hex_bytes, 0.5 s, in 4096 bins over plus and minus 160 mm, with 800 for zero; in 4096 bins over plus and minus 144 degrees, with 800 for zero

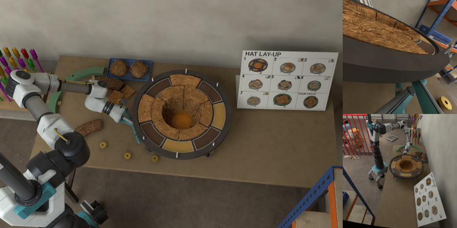R -135 1716 840, 87 32 -37, -42 10 -90, 48, tips 0 80 172, -1 8 213, -1 -4 213. Base. Camera 1748, -2 88 47, 100 2 0

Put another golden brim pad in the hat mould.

7A98527C97FC7EA7FFBCB800800800800800800800800800800800800
